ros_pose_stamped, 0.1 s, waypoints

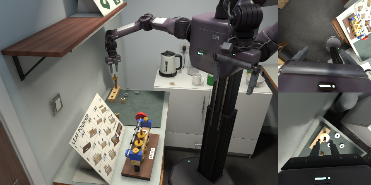R 253 -740 199, 0 0 -100, -99 12 0, 33. L 431 297 576, 0 0 -100, 0 -100 0, 110. Base. Camera 1044 599 930, -52 -68 -52, -78 63 -4
right_pose: {position: {x: 0.2530, y: -0.7403, z: 0.1985}, orientation: {x: -0.663, y: 0.749, z: 0.001, w: 0.001}}
right_gripper: {position: 0.0329}
left_pose: {position: {x: 0.4309, y: 0.2975, z: 0.5759}, orientation: {x: 1.000, y: 0.000, z: -0.001, w: 0.000}}
left_gripper: {position: 0.1100}
base: {forward: 0.0000, left: 0.0000, turn_left: 0.000}

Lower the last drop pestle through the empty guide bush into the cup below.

right_pose: {position: {x: 0.2535, y: -0.7389, z: 0.1981}, orientation: {x: -0.659, y: 0.753, z: 0.002, w: 0.001}}
left_pose: {position: {x: 0.4308, y: 0.2983, z: 0.5758}, orientation: {x: 1.000, y: 0.000, z: -0.001, w: 0.000}}
base: {forward: -0.0004, left: -0.0003, turn_left: -0.001}
